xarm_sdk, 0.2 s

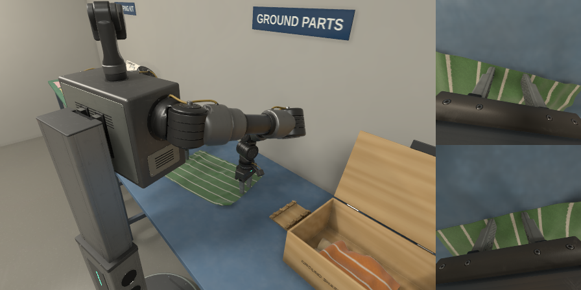R 470 -200 14, 0 0 -100, -100 0 0, 48. L 470 206 14, 0 0 -100, 100 0 0, 50. Base. Camera -370 -711 803, 68 54 -49, 62 -79 -1
right.set_servo_cartesian([469.7, -200.2, 14.0, 179.9, -0.1, -90.2])
right.set_gripper_position(369)
left.set_servo_cartesian([469.5, 206.0, 13.8, -179.9, 0.2, 90.0])
left.set_gripper_position(384)
base.move(0.0, 0.0, 0.0)

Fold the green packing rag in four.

right.set_servo_cartesian([469.9, -200.2, 11.9, 180.0, -0.1, -90.2])
left.set_servo_cartesian([469.7, 206.0, 11.6, -179.9, 0.2, 90.1])
left.set_gripper_position(361)
base.move(-0.1, 0.0, 0.0)
